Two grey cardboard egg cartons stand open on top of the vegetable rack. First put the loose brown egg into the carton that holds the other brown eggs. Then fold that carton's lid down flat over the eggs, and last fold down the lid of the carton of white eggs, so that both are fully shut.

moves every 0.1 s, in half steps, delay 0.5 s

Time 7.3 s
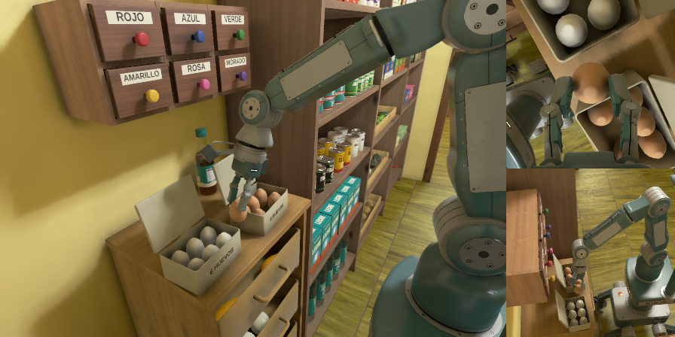C525 R489580380471594481446500584031

R540502548500536500500
R532512539500534500500
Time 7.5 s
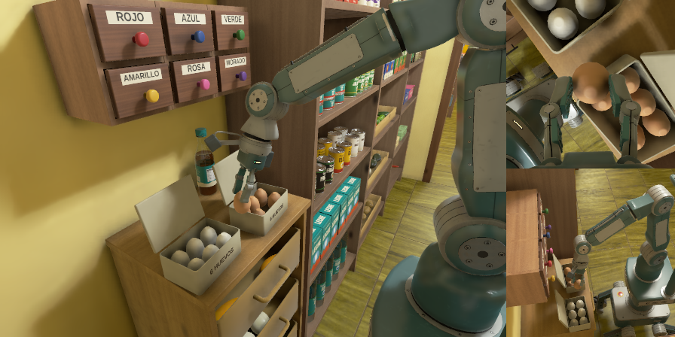C525 R490578382469594485456500590031

R522522526500530500500
R512522513500522500500
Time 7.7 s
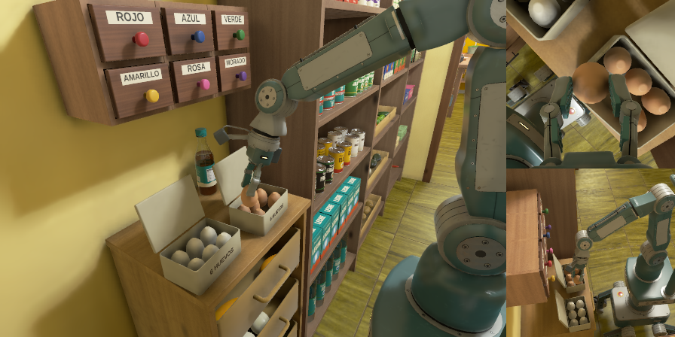C525 R494577387467594489468500595031

R507518504501514499500
R503510500501508499500
